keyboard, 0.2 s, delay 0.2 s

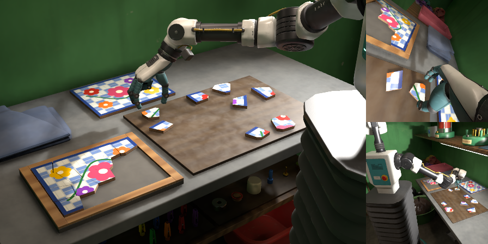R -99 693 1338, 0 100 1, -96 0 -29, 60, tips 15 9 124, 24 84 125, 6 84 125, -10 40 66, -21 39 60. Base. Camera 1599, 0 49 87, 100 1 0

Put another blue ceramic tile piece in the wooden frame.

> d1 f16 w1
